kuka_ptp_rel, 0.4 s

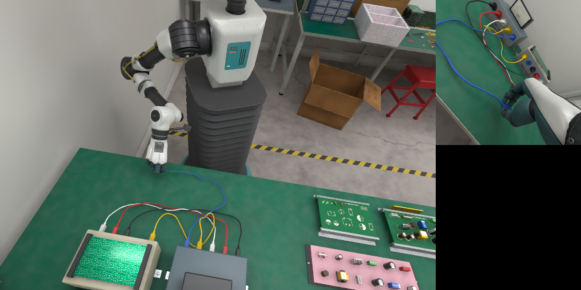R joints -44 36 137 -11 -62 42, 250 -351 57, -1 -22 -98, 98 -18 3, 7, tips 16 36 124, 24 58 126, 6 58 125, -10 41 56, -21 41 51. Torso joints 332. Base. Camera 785 -322 870, -58 23 -78, 28 96 8

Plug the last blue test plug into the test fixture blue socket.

PTP_REL {A1 5.79, A2 16.80, A3 -3.14, A4 16.58, A5 7.19, A6 -6.12}
GRIP(0.0)
SET_thumb({thumb_x -0.4, thumb_y -7.5, thumb_z 2.3})
SET_index({index_x 0.9, index_y 1.9, index_z 0.6})
SET_middle({middle_x -0.1, middle_y 2.7, middle_z 1.0})
SET_ring({ring_x 0.4, ring_y 1.7, ring_z -0.5})
SET_little({little_x -0.4, little_y 1.0, little_z 0.5})
